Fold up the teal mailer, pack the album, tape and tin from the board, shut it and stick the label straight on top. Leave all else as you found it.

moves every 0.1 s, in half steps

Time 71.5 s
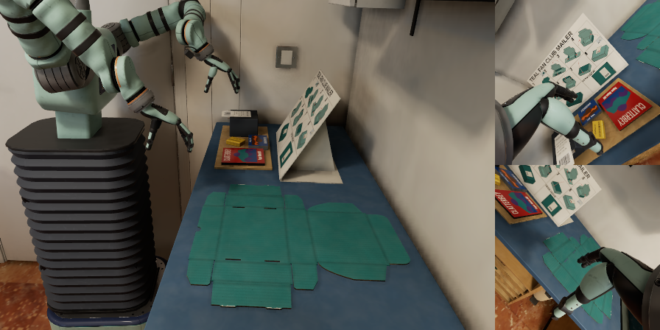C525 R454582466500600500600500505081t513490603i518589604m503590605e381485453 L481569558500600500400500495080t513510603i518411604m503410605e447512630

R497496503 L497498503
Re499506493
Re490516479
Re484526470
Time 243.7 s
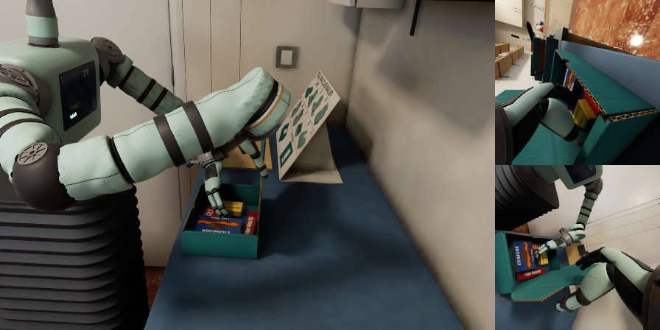C525 R504566412529591530462482591071t513498605i517581606m503581605e436551363 L489619455549587496508500600058t513495605i517422605m503427605e450590549

L499486501i502498500
L499460501500502500500i502500500
L500430503497508503500i500504501
L500406506494514506500i499505501e533452510
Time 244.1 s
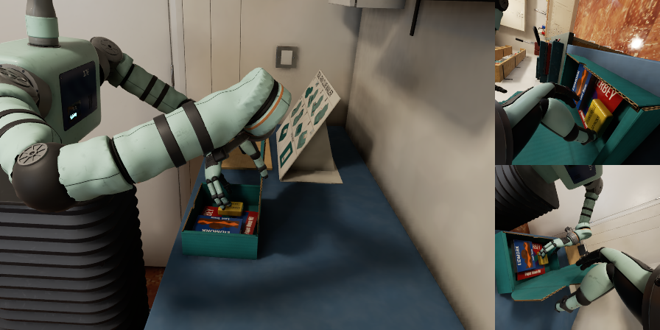C525 R504566412529591530462482591071t513498605i517581606m503581605e436551363 L489609455548587493512501599058t513495605i519423605m503427605e453586550

L503396517493522507500i499505501e533444518
L510396533493526507500e530438530
L516398544493526510500e524438535
L518400547492528511500
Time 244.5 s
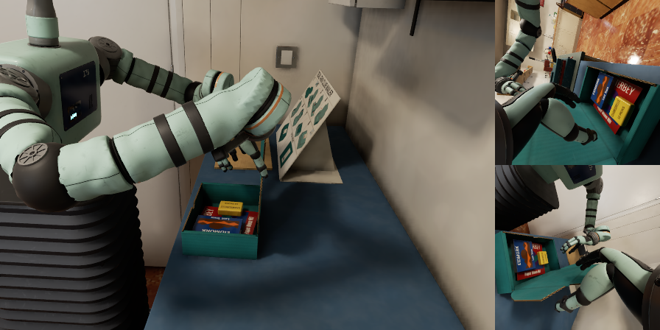C525 R504566412529591530462482591071t513498605i517581606m503581605e436551363 L492587462540589480530508595056t513495605i518427606m503427605e459573556

L528404548492528511500
L544410547490528510500
L561420541490526510500
L579434534492524508500
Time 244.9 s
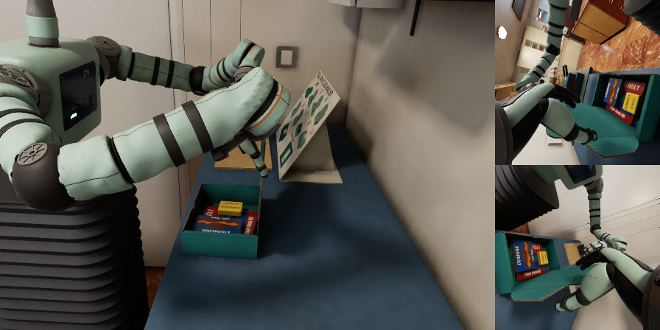C525 R504566412529591530462482591071t513498605i517581606m503581605e435551363 L503569471528590467548517586056t513495605i518427606m503427605e463561558

L566456524494518506500
L530480510
hold
hold
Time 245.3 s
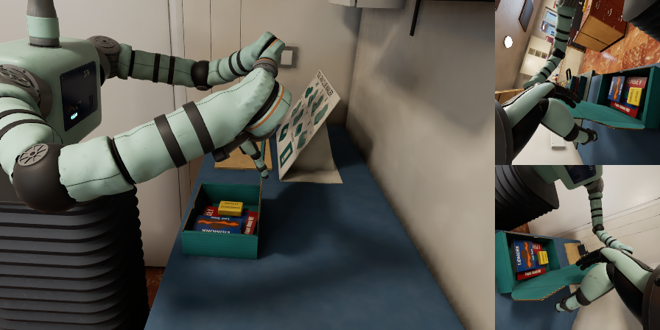C525 R504566412529591530462482591071t513498605i517581606m503581605e435551363 L509565472524590464552519583056t513495605i518427606m503427605e465556554

hold
hold
hold
hold
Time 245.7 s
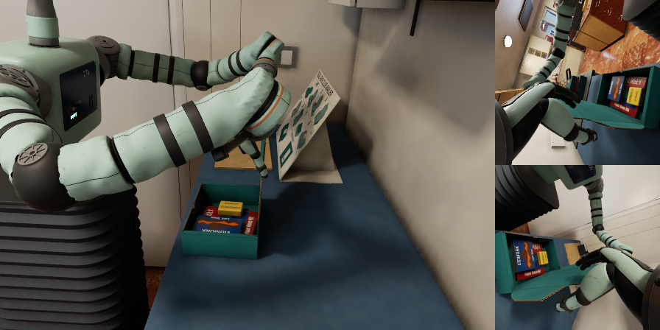C525 R504566412529591530462482591071t513498605i517581606m503581605e435551363 L509566472524590464552519583056t513495605i518427606m503427605e465556554

L499498501
L497498503
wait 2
R506520511 L503520492t500503500i500497500m500496500
R513544518499500499500 L510544482t500507500i500493500m500492500
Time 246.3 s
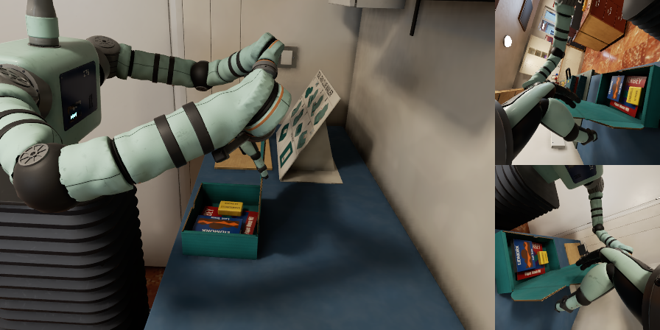C525 R504568413529591530462482591071t513498605i517581606m503581605e436552364 L509568471524590464552519583057t513496605i518426606m503426605e465557553

R517552520499502499500 L513552479
R514546520501506499500 L508548480499494499500
R504526516503518497500 L500528486497482497500
R493506510504530496500 L492506494496470496500
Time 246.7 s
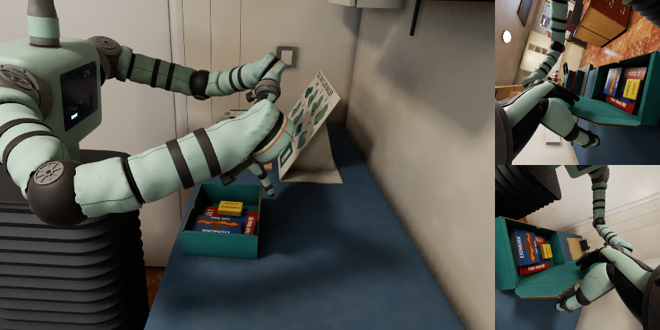C525 R508578416532590529468482593071t513498605i517581606m503581605e436559365 L512578467527590465547520586070t513502605i518420606m503419605e464563550

R484496507504536496500 L486496500494464497500
R483494508504538496500 L483496500493462499500
R486494508506536497500 L484496499493464499500
R487494507507536499500t501504501i500499500m499498500 L484494499493464499500
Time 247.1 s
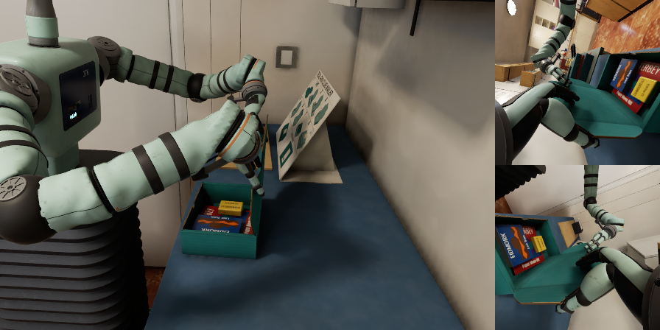C525 R505577417541589521493479598072t510497604i518581606m505581605e427561359 L510577466537588470522523595070t511503604i518420606m504419605e461567557

R487494510511536500500t502510501i500495500m498496500 L486494494489464500500
R487490516516534499500t503515501i500492501m498494500 L486492492484466501500t503500500e486528506
R487490518520532497500i500493501 L483490489482468501500t504499501
R486492523521532496500t503508500i500496500m499496500 L483490483480468500500t505499501
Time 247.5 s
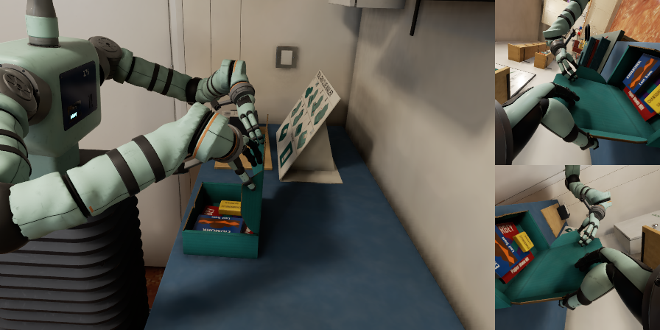C525 R503576420547586520518469593056t510506605i517574606m504576605e419562355 L507576464544585472498532595071t510504604i518420606m505421605e459572560

R487492533523526494500t503503500i500499499 L484492473476474499500t506498501m498498501
R490490538524516493500t503500500i500502499m499500500 L484492467473482496500
R494492528517508494500t503500500i500503500m499501500 L490494479m498497501
R496492510504502499500t504494500i500508500m500507501 L494492494t506495501m498496500
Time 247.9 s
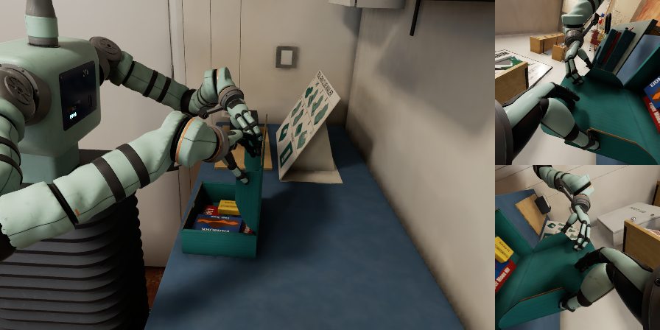C525 R502575425553581525529455584060t510502604i518574606m503575605e415566354 L505575459549580465486547587072t511505604i518420606m503421606e455580556

R492482492492498503500t504494500 L490476513508502503500
R486464480482494507500t505496500m500506500 L483458525518504501500t502494501i500501500m500501499
R484440484486496506500t504499500m500503499 L476456513521502490500t499488502i499506501m501505500
R489422497494500503500 L473466496517500477500t498484502i499509501m501507500
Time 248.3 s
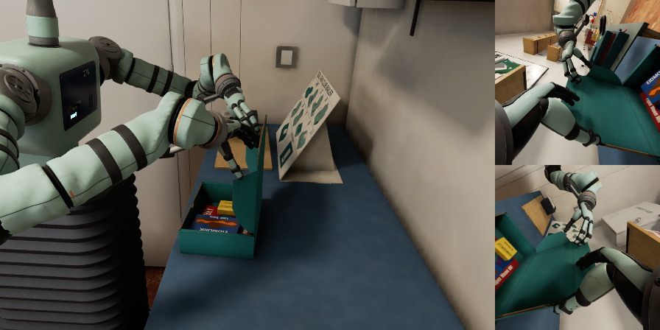C525 R500568422550584520528463588073t514495604i518581606m504581605e416558352 L502568461551582473488538592066t515500605i518421606m503420605e459572558

R499428507496504510500t500502500m499500500 L477482489516498470500t498503499i500498499m501499500
R511442514494508520500t498502500m500499500 L483496489517496469500
R518460518496512524500 L487502490517496466500
R523474520494514525500 L489504489517498466500i500497500
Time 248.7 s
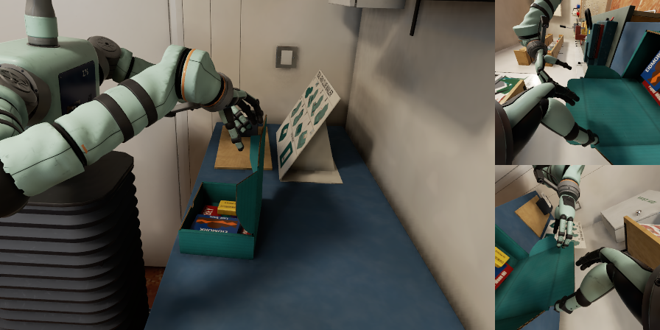C525 R502556424540590514537470588071t513497604i518581606m503581605e423547354 L499567459570570484494528596068t513501605i518420605m504420605e460572554

R520484520493514524500 L486506489516498467500
R520488520493514524500 L487508490516498467500
R520490520494514525500 L487508490517498466500
R520490517494512525500 L490510490516496465500
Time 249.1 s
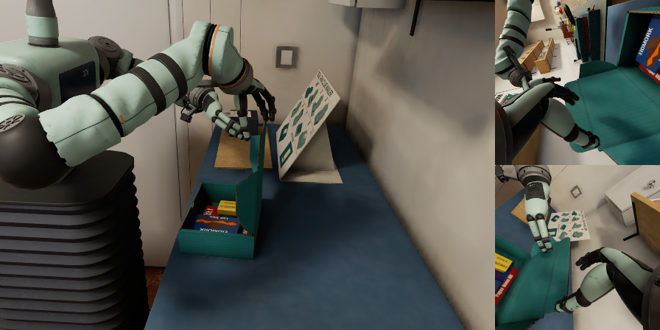C525 R506554428522597506551483584071t513497604i518581606m504581605e434540361 L497568456585552492498517598070t512502604i518419605m504419605e459575550

R520492517493512524500 L493512490516496465500
R520494520493514524500 L493514490516498467500
R518502518493514524500 L497516492516498467500
R517512517496512521500 L504518493516498467500
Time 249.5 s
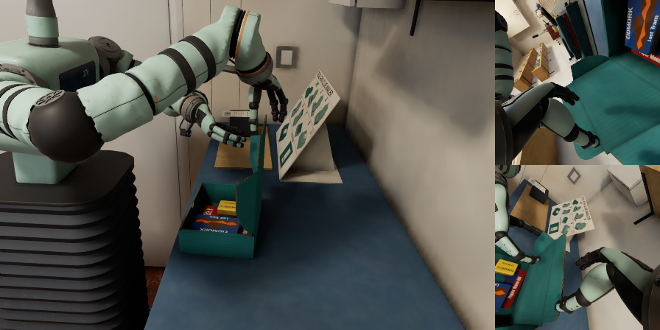C525 R510554431503600500561498579071t513497604i518581606m504581605e442535369 L497571454596529499499506600070t512502604i518419606m504419605e458578547

R508524511497508511500 L517522492511498475500
R501530504497502503500 L527526493508498483500
R497520500 L517516497
L504504501
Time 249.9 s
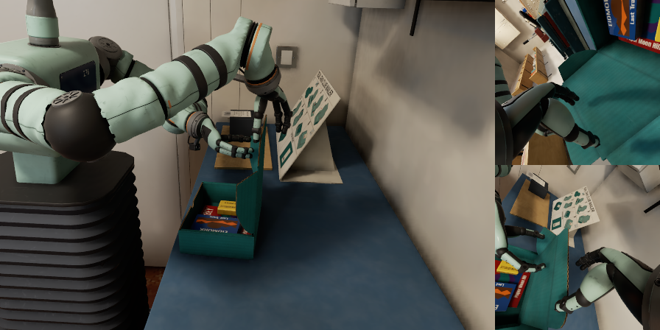C525 R512560432497600499563503577071t513497604i518581606m504581605e444537371 L501576452599515502498499600070t512502604i518419606m504419605e458579546

hold
L497496503
hold
hold
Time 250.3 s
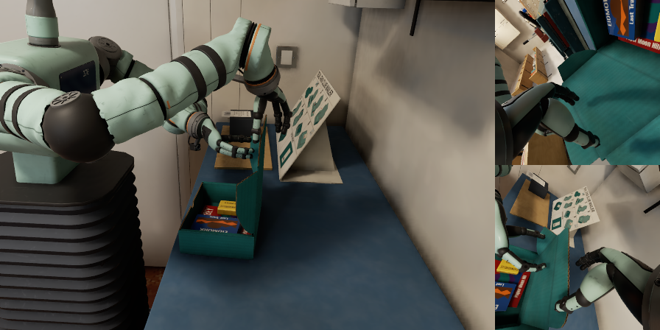C525 R512560432498600499563502577071t513497604i518581606m504581605e444537371 L501576453599516502498499600070t512502604i518419606m504419605e458579547

L499496501
hold
hold
R473496504500502500500 L497496503499502499500
R450496507500504500500
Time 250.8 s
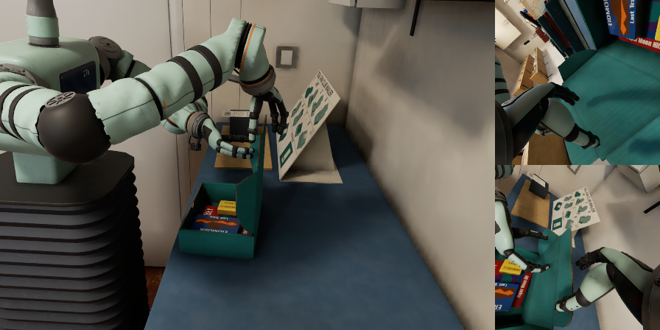C525 R508560432498600499564502577071t513497604i518581606m504581605e443537370 L502576453599515501499500600070t512502604i518419606m504419605e458579547

R441494508500504500500 L496494501501504499500
R442494507
R452500506 L497498503500502500500
R463504506 L500502503
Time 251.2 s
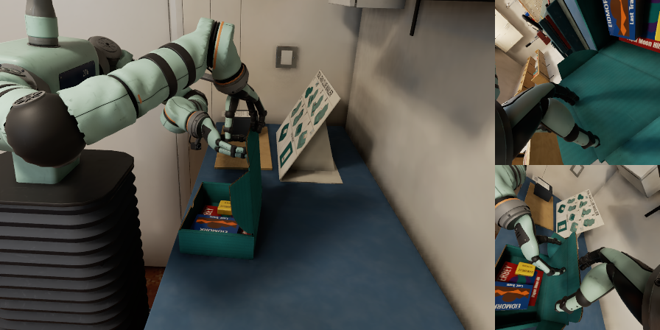C525 R498560433498600499566502575072t513497604i517583605m504581605e437535364 L501576452599515499501499600070t512502604i518419606m504420605e458578548

R470506507 L501504504
R475510506500500503500i502497500 L503504503
R477514506 L504506504
R477520506i503494501 L507506504
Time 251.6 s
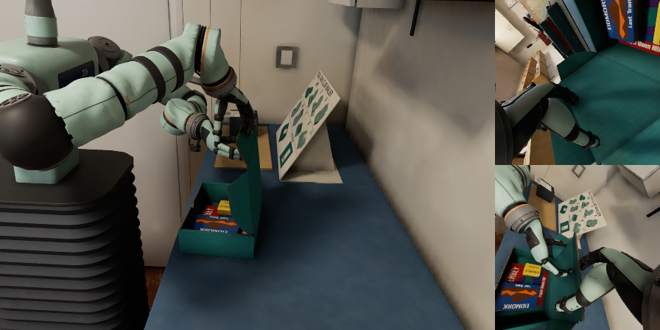C525 R493562434498600500566502575072t513497604i515584604m504581605e434535362 L500577452599514498502499600070t512502604i518419606m503420604e458579548

R482522504i503494501 L508506503m500498501
R487524504i503493501 L508506503
R490526504i503493501 L506506503m501498501
R492524503i504493502 L506506503
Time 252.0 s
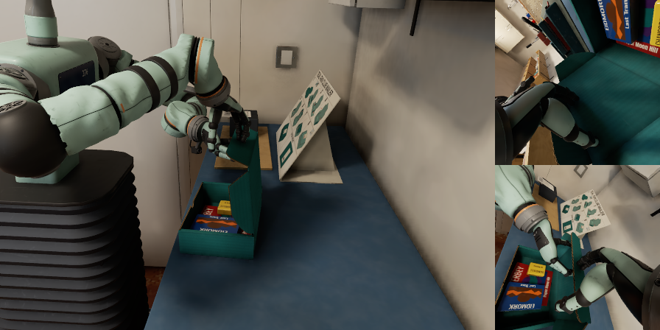C525 R490566434498600500566501575071t513497604i517582604m504581605e433537360 L501578452599515499502499600071t512502604i518419606m503419605e457579548

R493516501 L503504503
R496508501 Lm501499501
Ri502494501
Ri501494501
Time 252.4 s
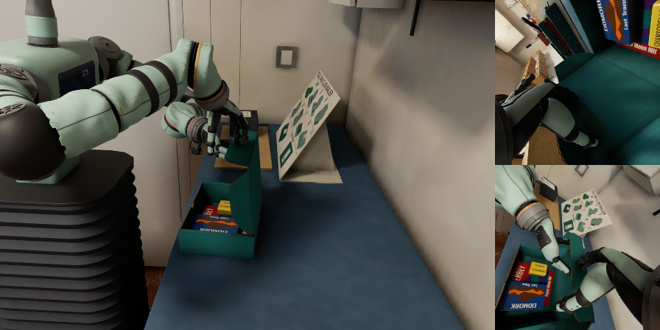C525 R490568434498600500566502575071t513497604i519581605m504581605e432538360 L501579452599515499502499600071t512502604i518419606m503419605e457580549

Ri501494501 L504500501
R501508501499500501500 L510504501500500506500
R506516500499502501500i500494501 L516510501501500513500
R511518500 L517516500503500517500
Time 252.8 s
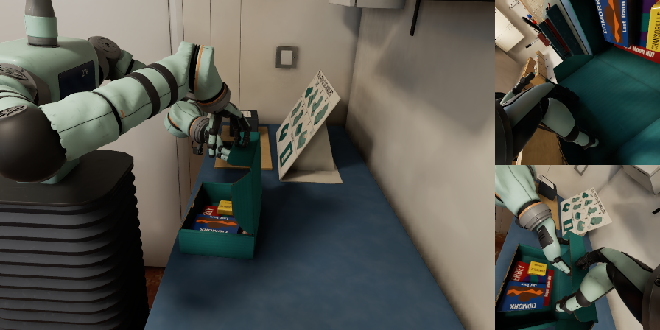C525 R491569434498600500567501574069t513497604i519576606m503582604e432539360 L503581452598520498503499600071t512502604i518419606m504419606e458579549

R516520499i499499500m500499501 L514520500503498517500
R516522499i499504499 L500524503503498514500
R514520500i499505499 L482526504501498513500
R508520500m500499502 L469522506m500501500
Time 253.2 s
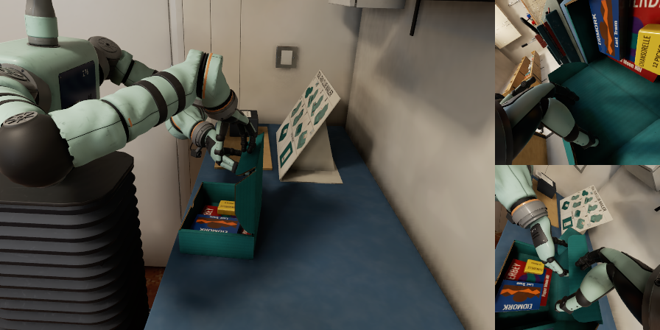C525 R494572434498600500567501575070t513498604i518579605m504580605e434541361 L501587452595530499502498600071t512502604i518419606m504418606e457580548

R503518500 L466514506e492514506
R500510500 L477506503e497504503
L492500503e499502501
hold
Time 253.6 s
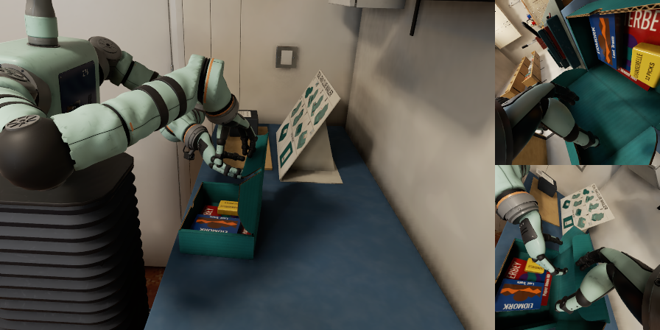C525 R494574434498600500566502575070t513498604i518580605m504580606e434542361 L497588453595530499502498600071t512502604i518419606m504419606e456582549

R500500500 L496496504500500503500m499500499
R503488500m499501500 L475484520496500516500
R506476500m499502500 L455470537490498527500
R507468501 L459462541489496534500
